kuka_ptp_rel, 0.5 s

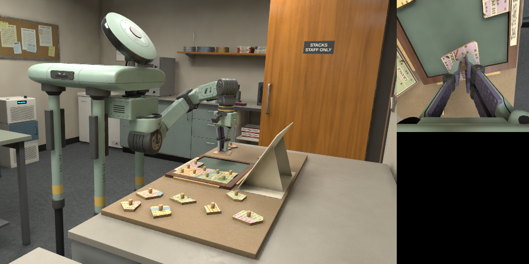R joints -90 111 60 124 55 101 61, 534 112 89, 0 1 -100, -97 24 0, 8. Torso joints 601. Base. Camera 950 -1096 403, -40 90 -20, 91 41 4

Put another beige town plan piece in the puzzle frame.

PTP_REL {A1 9.28, A2 1.02, A3 -1.82, A4 7.92, A5 -2.96, A6 -4.37, A7 -16.68}
GRIP(0.2)
